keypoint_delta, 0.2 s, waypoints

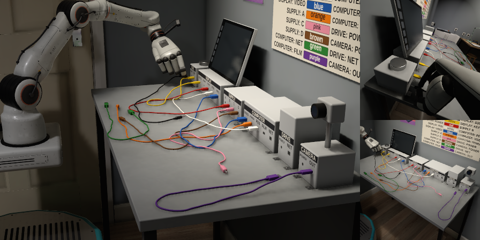R 8 496 2117, 37 93 3, 22 -6 -97, 0, tips 25 53 155, 26 79 157, 9 64 89, -15 61 79, -32 60 72. Base. Camera 1327, 0 31 95, 100 1 0

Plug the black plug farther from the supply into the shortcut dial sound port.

R500500500500501500500501500t502510495i502490495m500500499r500500499l501500499 B500500500
